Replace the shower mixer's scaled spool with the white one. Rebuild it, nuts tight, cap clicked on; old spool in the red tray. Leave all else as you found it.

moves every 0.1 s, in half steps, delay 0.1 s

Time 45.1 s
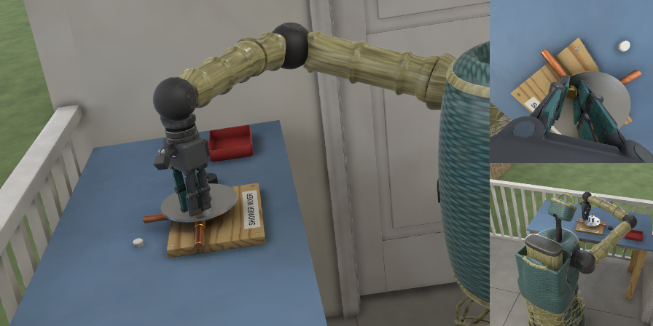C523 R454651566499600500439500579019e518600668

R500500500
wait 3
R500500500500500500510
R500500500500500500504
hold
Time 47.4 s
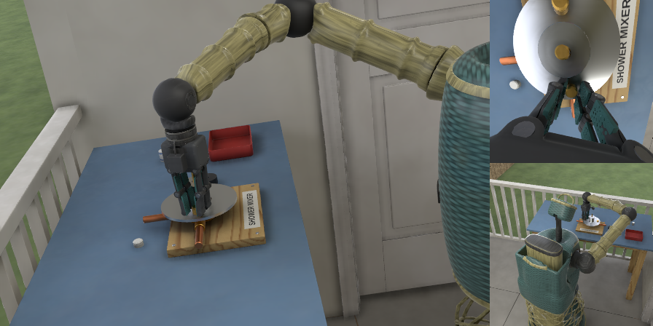C523 R454652566500600500589500454023e523580664

R500500500500606500500
R499498498500606500500
R499498498500606500500
R502498499500608500500
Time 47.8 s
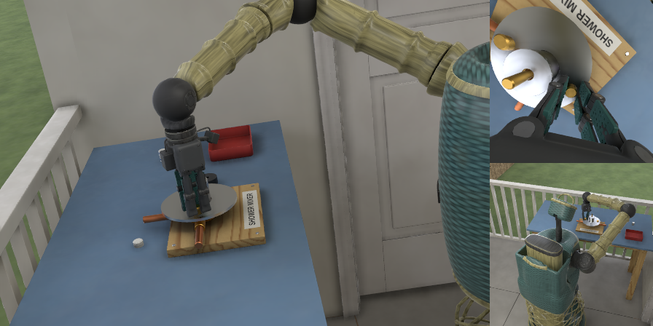C523 R454652566500600500529500404023e526571660

R502498499500610500500
R502498499500612500500e514458474
R499500498500612500500
R499500498500612500500
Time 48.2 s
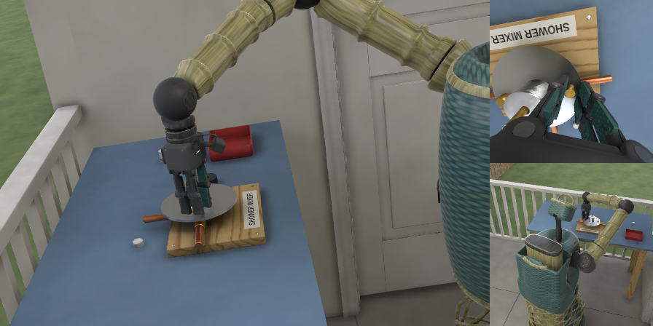C523 R454652566500600500441500419023e530559653

R499498498500612500500
R501498497500584500500
R500498500500538500500
R500500500
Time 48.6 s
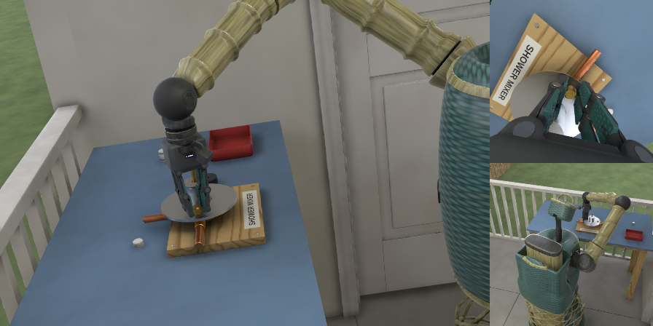C523 R454651566500600500406500465023e533552648

R500500500500500500500
hold
R500500500
hold
R500500500500500500477
hold
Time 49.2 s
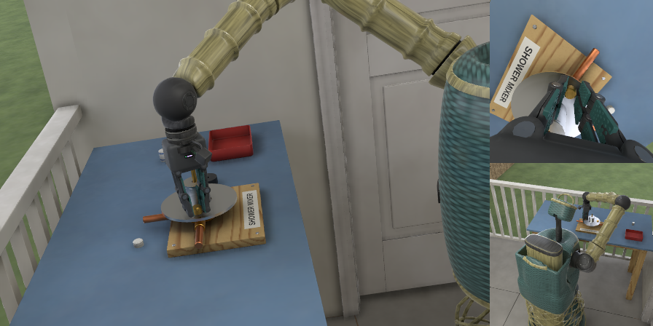C523 R454652566500600500406500466023e533552647

hold
hold
R499500496500490500500
R499500496500448500500
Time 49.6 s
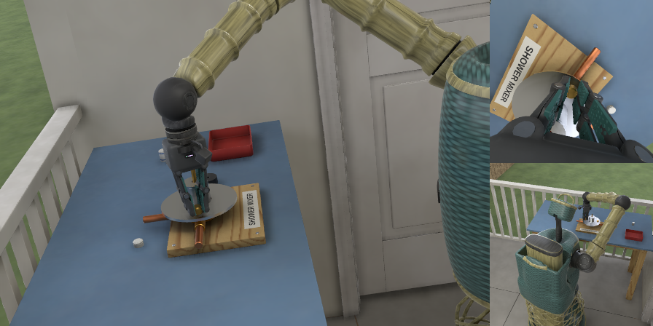C523 R454652567500600500406500465017e533552648

R499500496500408500500
R499500496500390500500
R499500496498388501500
R499500496498386501500
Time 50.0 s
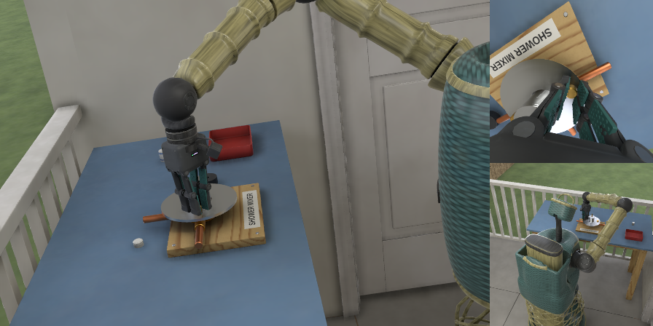C523 R454652566500600501438501421017e530559653

R499500496498386501500
R499500496498388501500
R499500496498390501500
R499500496497392499500
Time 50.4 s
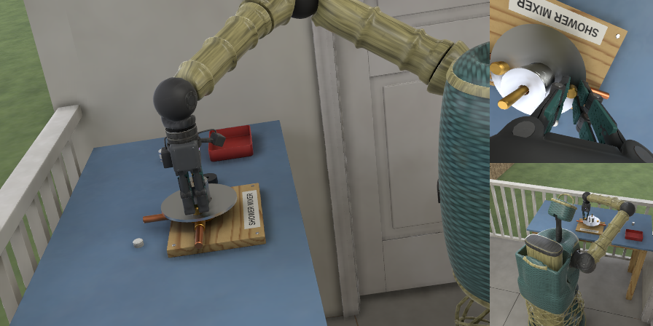C523 R454652566500600501526501404017e526571660

R499500496497392499500
R499500496498392501500
R499500496498392501500
R499500496498392501500
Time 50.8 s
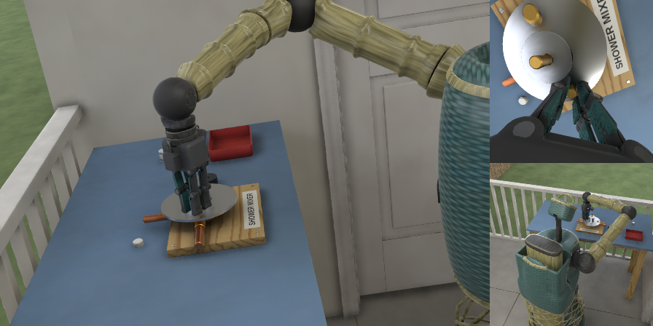C523 R454651566500600500582500443017e524577663

R499500496498392501500
R499500496500390500500
R499500496500390500500
R499500496498392501500e489540512
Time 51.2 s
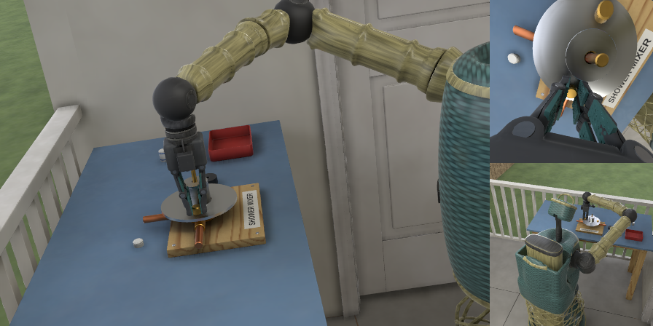C523 R454651566500600501596499529017e522586666

R499500498498392501500
R499500498498392501500
R499500498500392500500
R499500498500392500500
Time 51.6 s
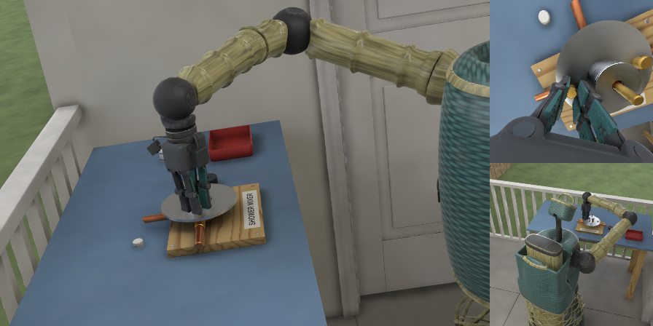C523 R454651566500600500555500583017e520592667

R499500498498392501500
R499500498500392500500e493534504
R499500498500394500500
R499500498500406500500
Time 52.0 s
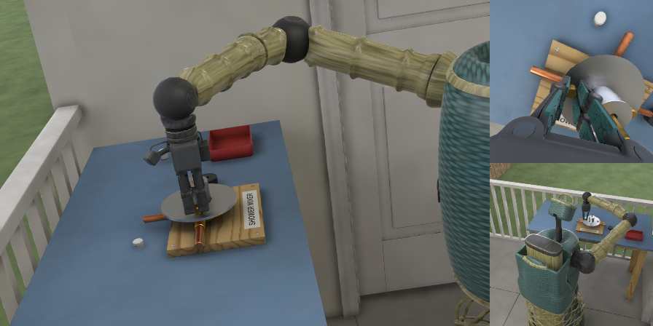C523 R454651566500600501479499598017e519598668

R499500498500444500500
R499500498500480500500
hold
hold
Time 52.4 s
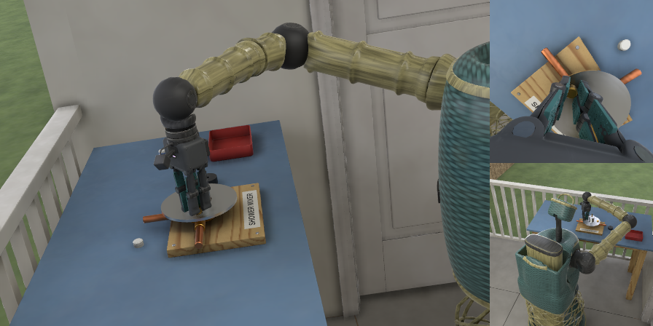C523 R454651566500600500438500579017e518600668

R499500498500500500510
R499500498500500500506
hold
hold
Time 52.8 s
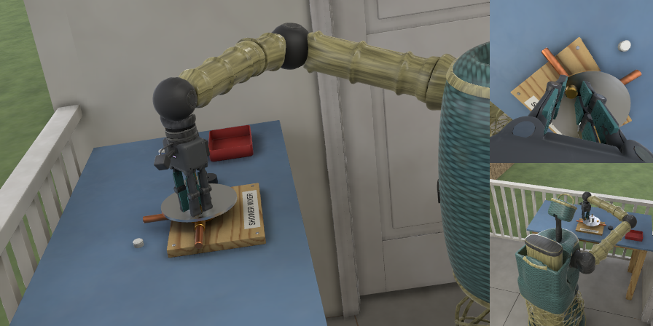C523 R454651566500600500438500579026e518601668

R500500500500510500500
R500500500500548500500
R500500500498584501500
R502498499498600501500
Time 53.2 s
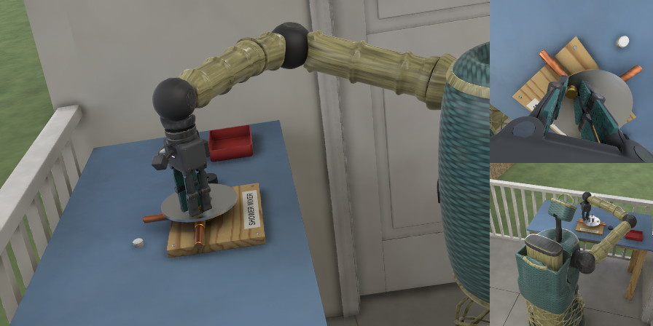C523 R454651566500600500459500591023e519598668

R500498500500604500500e503482497
R499498498500606500500
R499500498499608498500
R502500499499608498500
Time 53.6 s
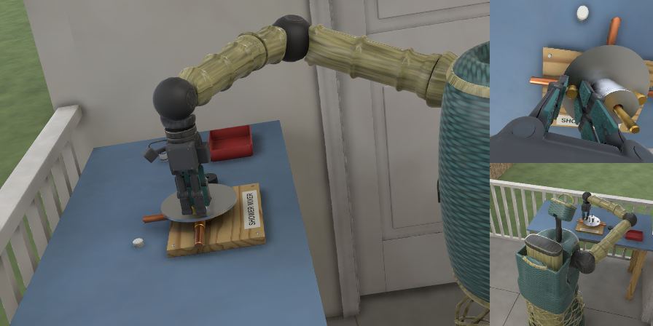C523 R454651566500600500535500594023e520593667

R500498500500606500500
R500500500500606500500
R500498500500608500500
R502500499500608500500
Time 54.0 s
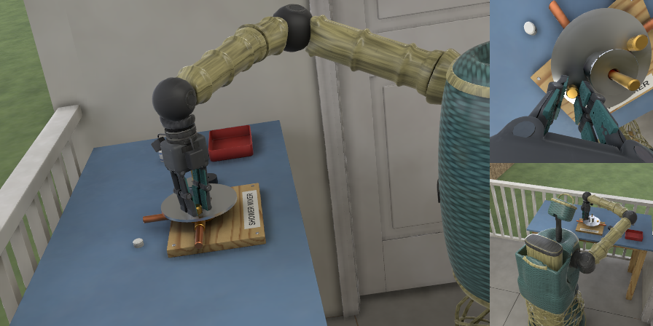C523 R454651566500600500587500550023e521588666

R501498497500606500500e508472493
R500498500500606500500
R498500501500606500500
R500498500500606500500
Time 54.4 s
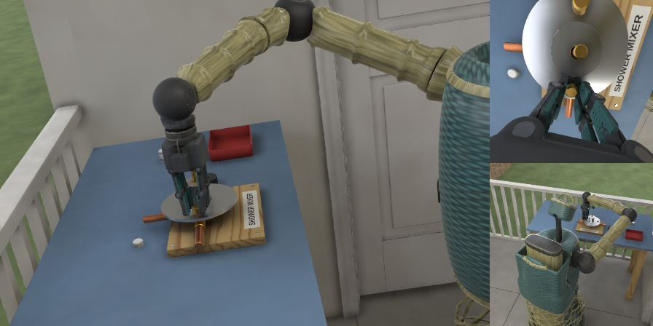C523 R454651566500600500593500463023e523579664

R501498497500608500500
R502500499500608500500
R500500500500606500500
R500498500500606500500
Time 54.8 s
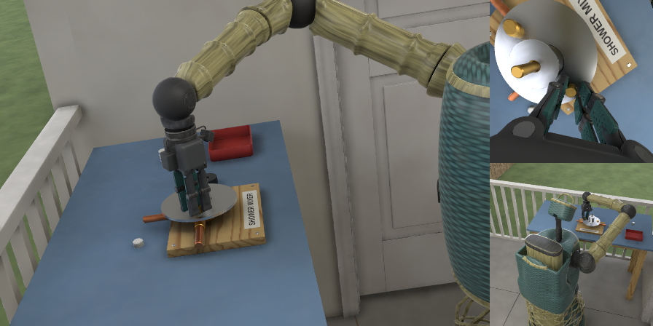C523 R454651566500600500547500412023e525573661

R499498498500610500500
R501498497500612500500
R502498499500612500500
R502500499500612500500e516458471
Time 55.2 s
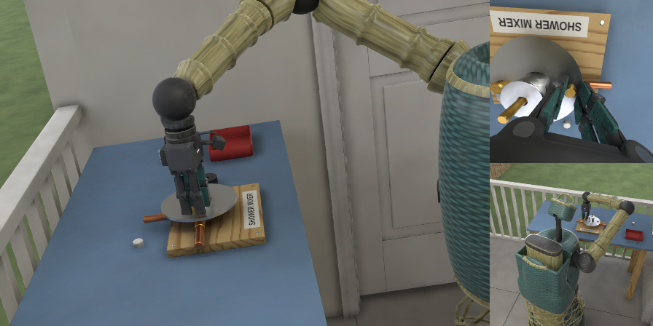C523 R454651566500600500468500405023e529563656

R499500498500612500500
R499498498500600500500
R500498500500560500500
R500498500500522500500
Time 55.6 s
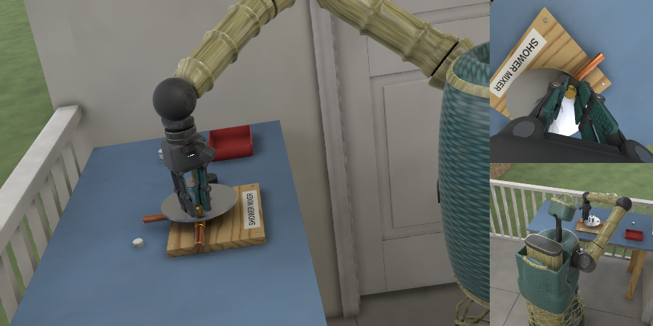C523 R454651566500600500407500463023e533553648

hold
hold
R501500497500498500477
hold
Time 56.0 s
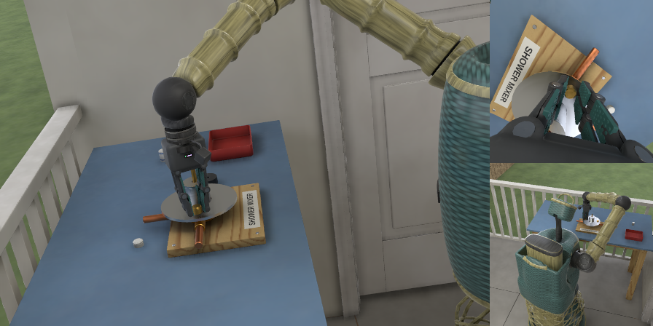C523 R454651566500600500406500466023e533553648

hold
hold
R497500499501490502500
R497498499501450502500
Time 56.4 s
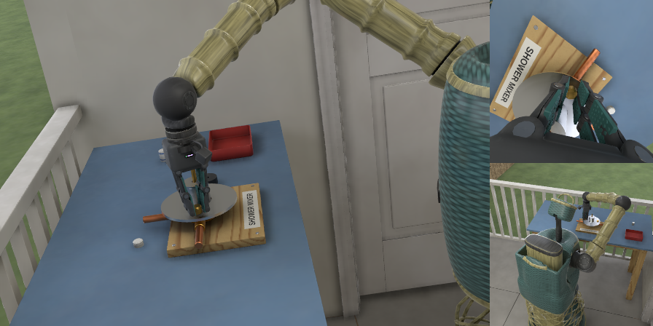C523 R454651566500600500406500465018e533553648

R497496499500408500500
R497496499498390501500
R496494499498386501500
R496494499499386503500
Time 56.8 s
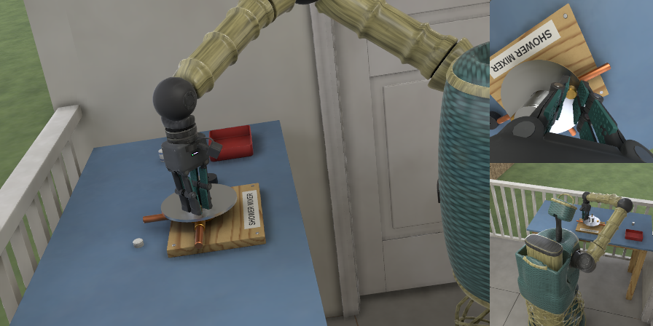C523 R454651566501600501447501415018e529562655

R495494498499386503500
R497494497498388501500
R497494497498390501500
R497494497496392501500
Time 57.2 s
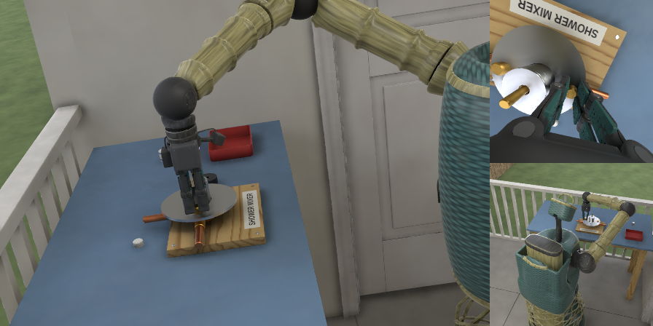C523 R454651566501600501526501403018e526572660

R499496496498392501500
R499496496498392501500
R499496496498392501500
R499496496498390501500
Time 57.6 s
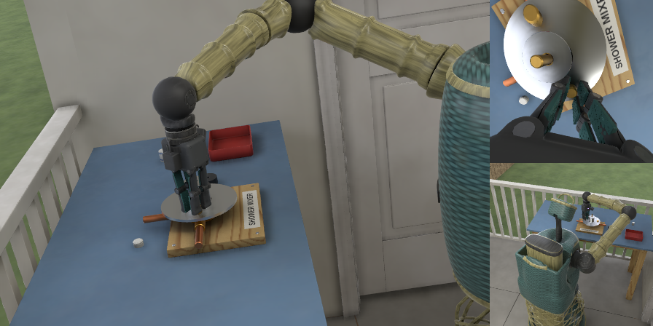C523 R454651566500600501587500451017e523580664

R499496496498390501500
R499496496498392501500
R499496498498392501500e489540512
R499496498498392501500
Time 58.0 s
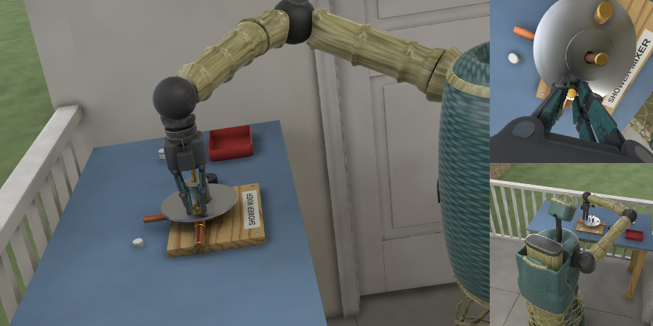C523 R454651566500600501598500519017e522585666

R499496498500392500500
R499496496500390500500
R499496496500390500500
R499496498500392500500
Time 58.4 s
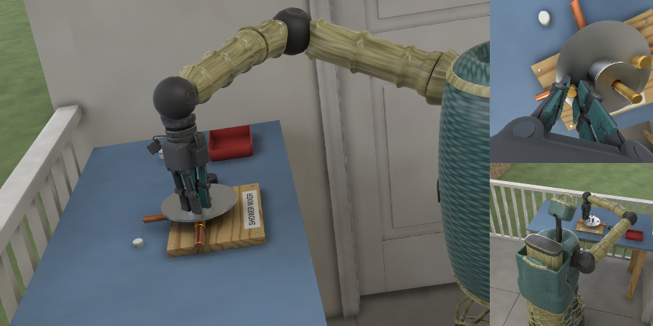C523 R454651566500600501546500589017e520593667

R499496498500392500500e491536503
R499496498500392500500
R499496498500394500500
R499496498500406500500
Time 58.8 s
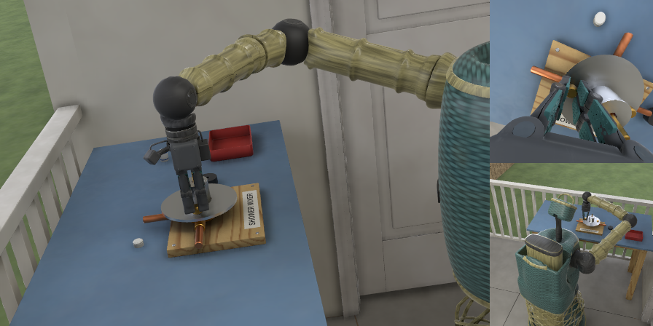C523 R454651566500600500479500598017e518599668

R499496498500442500500
hold
R499496498500496500500
hold
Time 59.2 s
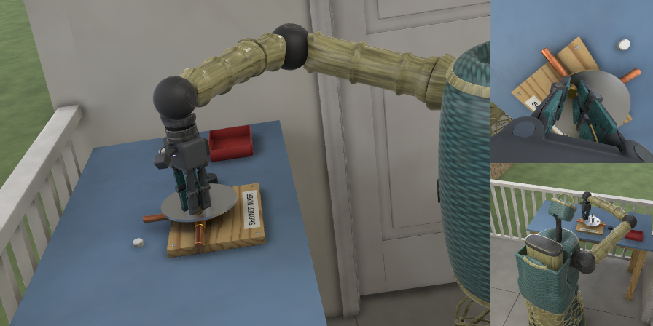C523 R454651566500600500439500579017e518601668

hold
R499492498
R499490498
R500500500
R499500498
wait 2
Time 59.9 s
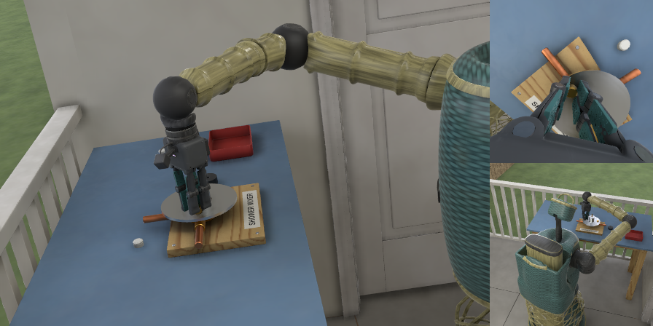C523 R454651566500600500439500579017e518601668

hold
hold
R499500498500500500510
R499500498500500500506
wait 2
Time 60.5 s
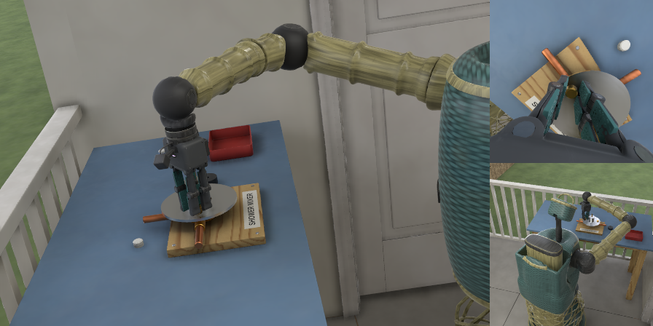C523 R454651566500600500439500579023e518601668

R500498500
R500498500500526500500
R499498498500566500500
R499500498500594500500
R500500500500604500500
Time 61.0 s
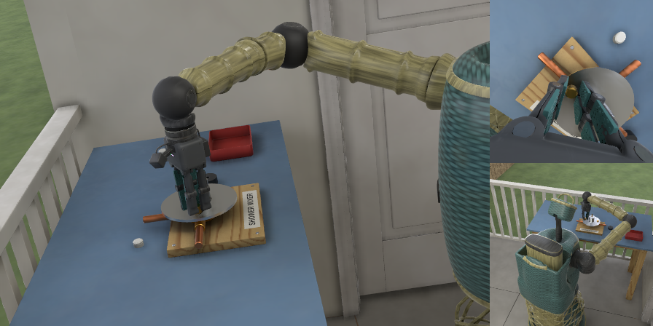C523 R454651566500600500458500591023e518599668

R502500499500606500500
R502498499498606501500e506480498
R501498497498606501500
R500500500500608500500
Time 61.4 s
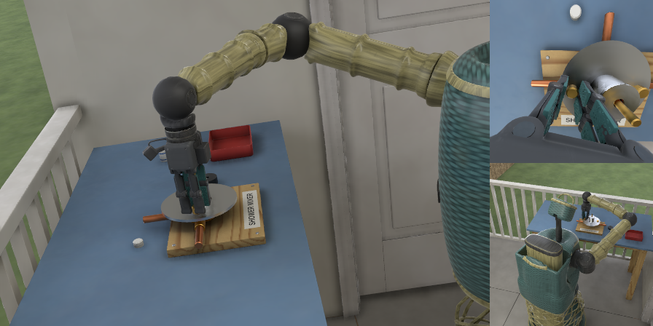C523 R454651566500600500535500594023e520594667

R500498500500608500500
R500500500500606500500
R500498500500606500500
R500500500500608500500e506474494
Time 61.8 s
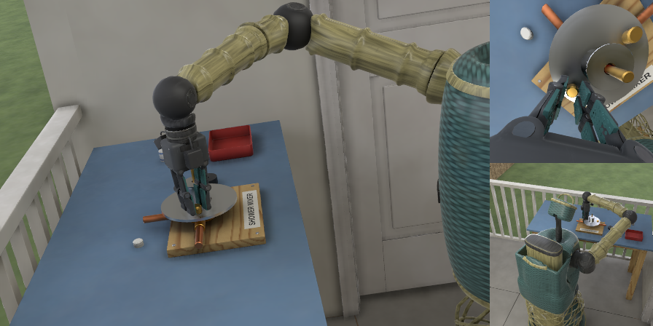C523 R454651566500600500595500531023e522585665

R499498498498608501500
R500500500498606501500
R500498500500606500500
R501498497499606498500
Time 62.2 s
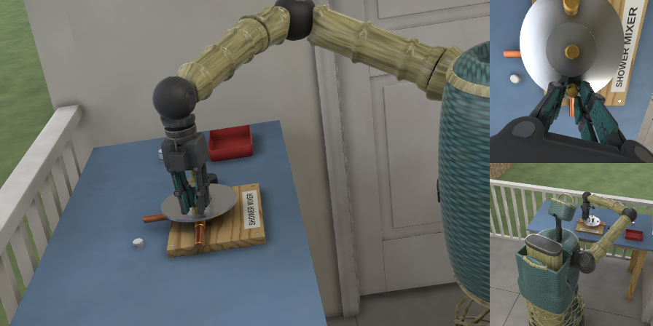C523 R454651566500600500593500463023e523581664

R499498498500608500500
R500500500500608500500
R502500499500606500500
R502498499500578500500
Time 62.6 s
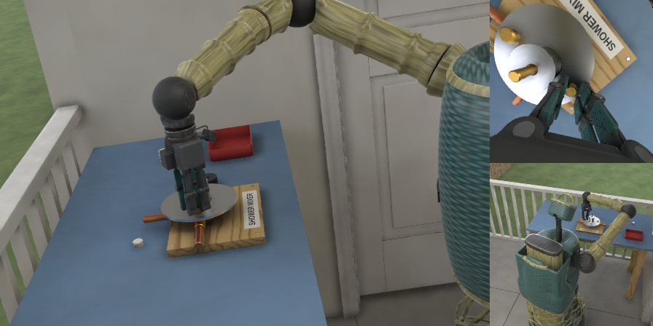C523 R454651566500600500538500407023e526572661

R502498499500536500500
hold
hold
R500500500500500500477
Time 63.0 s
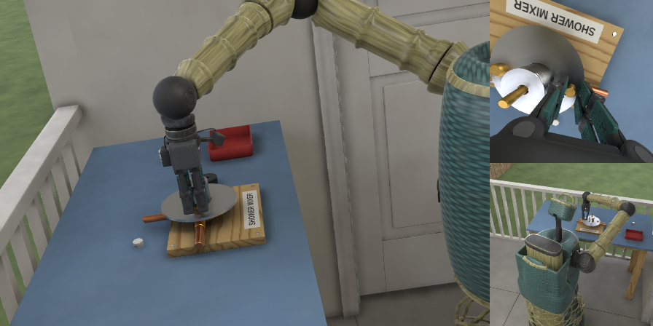C523 R454651566500600500503500400023e527568659

hold
R499500498
hold
R499500496500488500500
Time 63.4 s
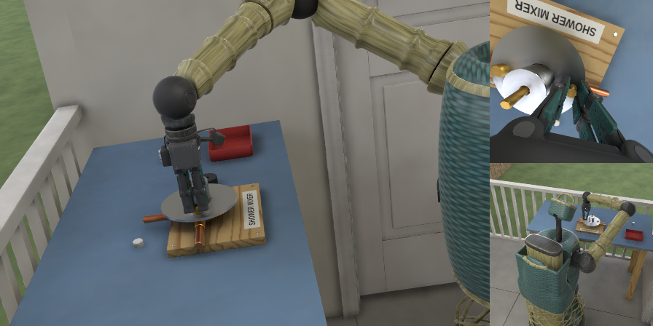C523 R454651566500600500503500400017e527568659

R499498496498452501500
R499496496498416501500
R499496496498398501500
R499494496498394501500
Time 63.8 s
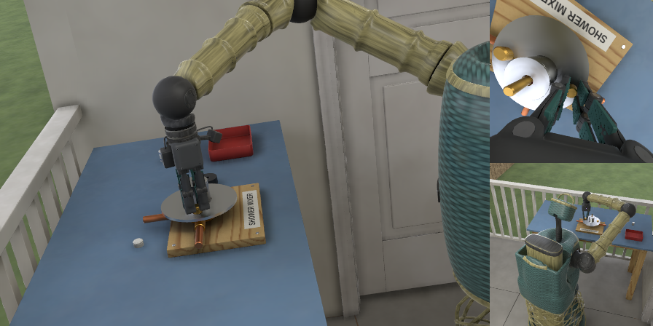C523 R454651566500600501535500406017e526571661

R499496496500394500500
R499498496500394500500
R499500498498396501500
R499500498498396501500e491542516
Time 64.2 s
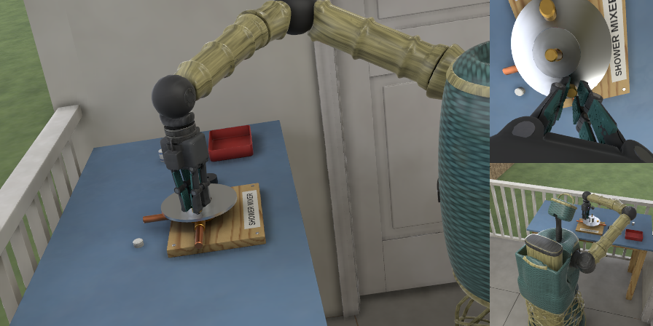C523 R454650566501600501594500466017e523581664

R499500498498394501500
R499500498500394500500
R499500498498396501500
R499500498498396501500
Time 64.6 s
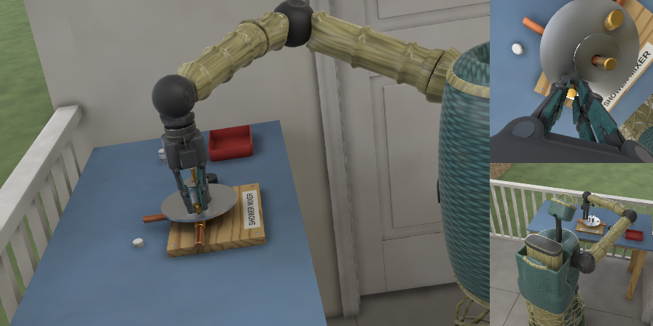C523 R454650566500600500591499542017e521588666

R499500498500394500500
R499500498501394502500
R499500498501396502500e491532505
R499500498498396501500
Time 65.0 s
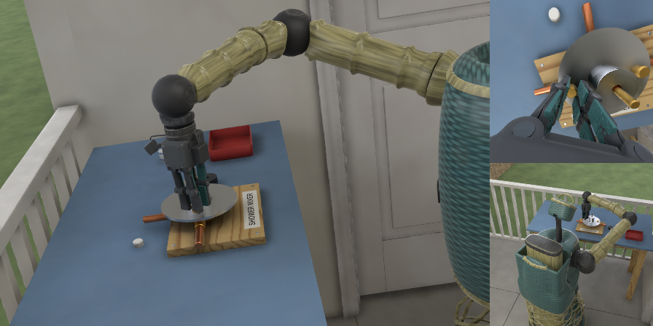C523 R454650566500600500535500594017e519594668

R499502498500396500500
R499500498500406500500
R499500498500444500500
hold
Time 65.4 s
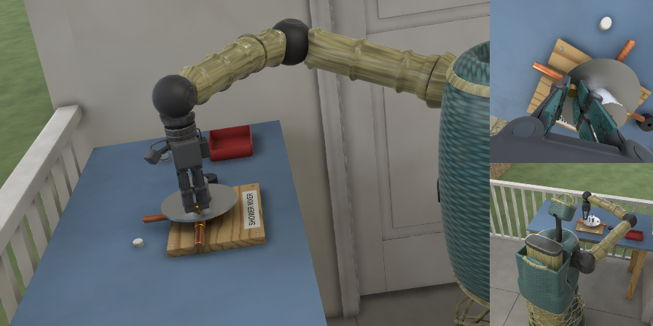C523 R454650566500600500471500596017e518598668

hold
R499494498
R499464498
R501438496501506502500
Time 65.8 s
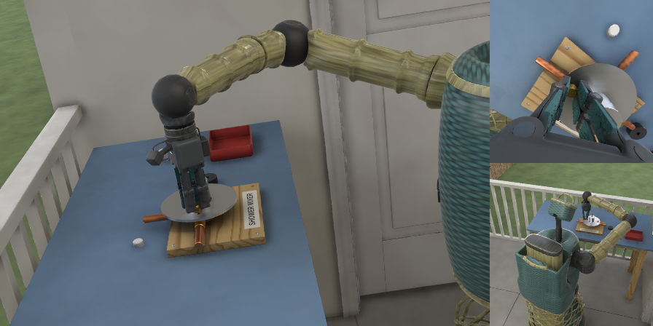C523 R454650566501600500463500593017e518599668

R511448483501540502500
R519478470500576500500e501472485
R526506457499592498500
R532518451499594498500
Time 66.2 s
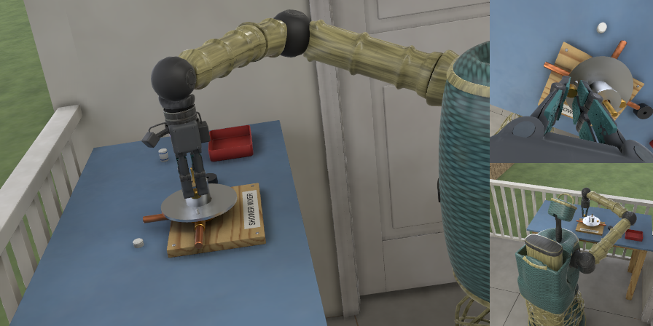C523 R456641562500600500500500600017e519591664

R534524446500592500500
R536530443500592500500
R536536443498592501500
R534540444498592501500
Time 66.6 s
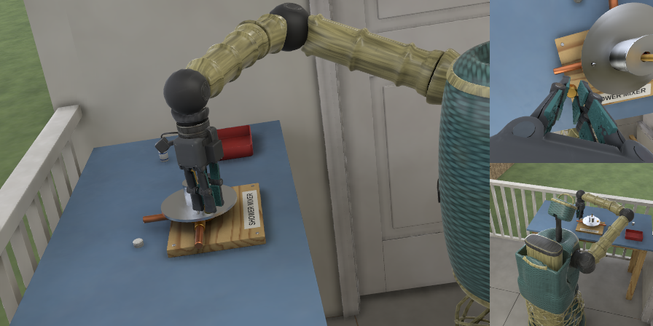C523 R463646552500600500557500582017e518586659

R533544447500592500500
R529550454499590498500e488490466
R522556465498586501500
R513552481498562501500
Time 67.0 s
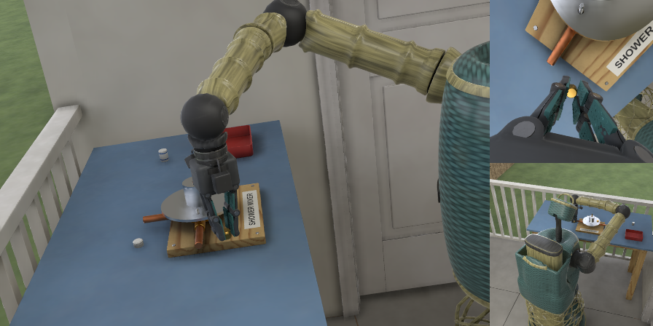C523 R471657539500600500598500521017e515581650

R506542492
R502532499
R501524502500500500500
R500512500
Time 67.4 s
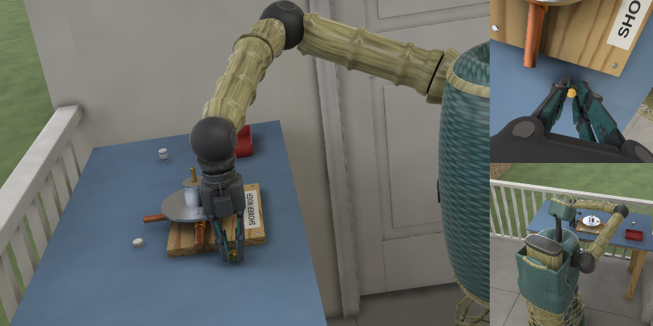C523 R472666538500600500600500501017e514583649

hold
hold
R500500500
hold
hold
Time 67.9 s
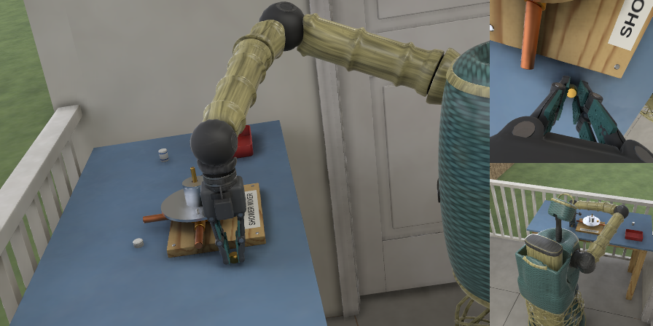C523 R472666538500600500600500501017e514583649

hold
R500500500500500500518
hold
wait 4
R499498498
